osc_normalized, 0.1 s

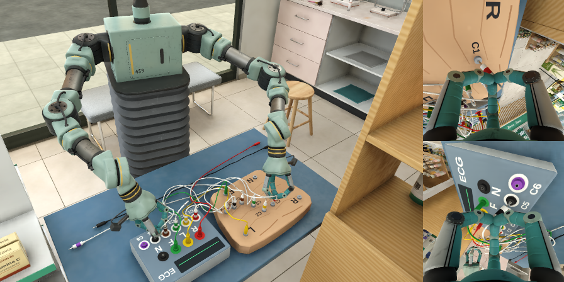R 701 -131 114, 28 38 -88, -96 15 -24, 2, tips 0 -8 132, 7 4 129, -8 7 132. L 696 281 98, 45 -12 -88, 66 71 24, 1, tips 0 8 133, 6 -4 130, -7 -6 133. Base. Camera 1313 -240 929, -73 32 -61, 37 93 4

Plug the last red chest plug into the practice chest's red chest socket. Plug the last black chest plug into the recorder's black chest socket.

[-0.003, 0.009, -0.008, 0.000, 0.000, 0.000, 1.00, 0.000, 0.000, 0.000, 0.000, 0.000, 0.000, 0.000, 0.000, 0.000, 0.001, -0.009, -0.012, 0.000, 0.000, 0.000, 1.00, 0.000, 0.000, 0.000, 0.000, 0.000, 0.000, 0.000, 0.000, 0.000, 0.000, 0.000, 0.000]
